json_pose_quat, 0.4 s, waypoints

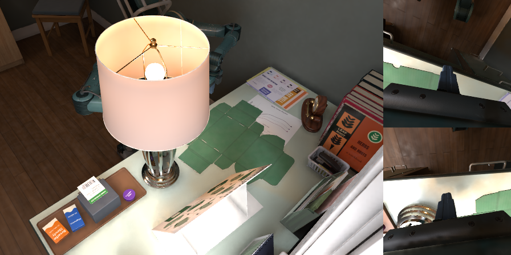R 435 -278 64, 0 -1 -100, -6 100 -2, 0. L 412 116 68, -1 2 -100, -7 100 2, 0. Base. Camera 1103 -880 1136, -42 51 -75, 74 67 5
{"right": {"position": [0.435, -0.278, 0.064], "rotation": [0.002, -0.028, 1.000, -0.008], "gripper": 0.000}, "left": {"position": [0.412, 0.116, 0.068], "rotation": [0.004, 0.033, -0.999, -0.010], "gripper": 0.000}, "base": [0.000, 0.000, 0.000]}

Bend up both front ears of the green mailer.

{"right": {"position": [0.436, -0.278, 0.064], "rotation": [0.001, -0.028, 1.000, -0.008]}, "left": {"rotation": [0.005, 0.033, -0.999, -0.009]}, "base": [0.061, 0.054, -0.026]}
